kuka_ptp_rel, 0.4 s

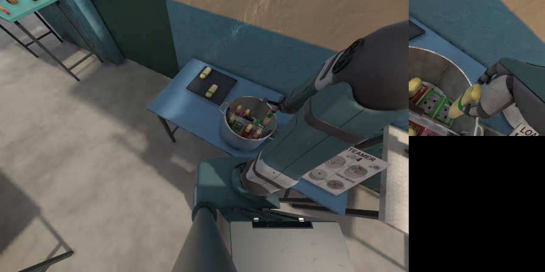R joints 31 10 142 -9 9, 425 -195 273, 6 7 -100, 79 -62 0, 25, tips 15 19 124, 15 73 125, 6 45 65. Torso joints 721. Base. Head 0 66. Camera 0 173 890, 41 0 -91, 0 -100 0

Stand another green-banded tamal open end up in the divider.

PTP_REL {A1 -0.22, A2 2.55, A3 -0.25, A4 -2.05, A5 -4.23}
GRIP(10.5)
